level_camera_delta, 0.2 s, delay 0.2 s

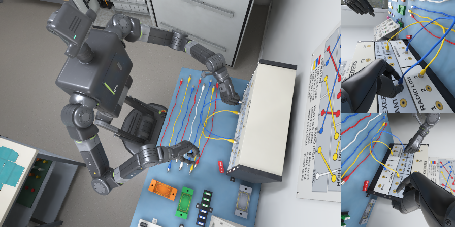R -1 914 120, 63 64 -44, 57 0 82, 12, tips 15 28 124, 15 66 125, 6 43 74, -10 40 66, -21 39 59. L 212 966 399, 73 66 -19, 26 0 97, 2, tips 13 -35 124, 16 -59 126, 6 -45 64, -10 -43 57, -22 -42 52. Base. Camera 1150, -11 93 34, 99 12 0

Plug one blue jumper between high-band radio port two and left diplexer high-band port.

R500500500500500500499t500500500i500500500m500500500r500500499l500500499 L511500497498500494498t501492498i501509497m500500499r500500500l500500500 B500500500
